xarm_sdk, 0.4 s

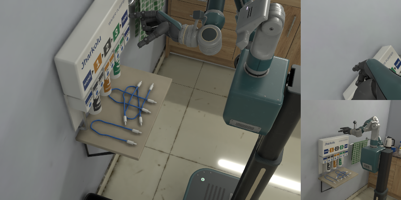R 425 77 660, 82 55 -16, 57 -82 10, 72, tips 15 -12 123, 15 105 124, 6 44 80, -10 40 72, -20 37 70. Camera 99 870 1436, 20 -57 -80, -94 -34 1
arm.set_servo_cartesian([425.2, 77.5, 659.6, 147.3, -78.8, 67.1])
arm.set_gripper_position(635)
arm.move_thumb(15.1, -12.2, 123.0)
arm.move_index(15.3, 105.2, 123.8)
arm.move_middle(5.6, 44.0, 80.3)
arm.move_ring(-10.3, 40.2, 72.0)
arm.move_little(-20.4, 37.4, 69.9)

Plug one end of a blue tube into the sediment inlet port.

arm.set_servo_cartesian([432.2, 73.1, 651.8, 166.1, -78.0, 49.2])
arm.set_gripper_position(554)
arm.move_thumb(15.2, -5.3, 125.0)
arm.move_index(15.2, 92.4, 125.7)
arm.move_middle(6.6, 43.0, 74.3)
arm.move_ring(-9.9, 40.0, 66.2)
arm.move_little(-21.2, 38.8, 59.1)
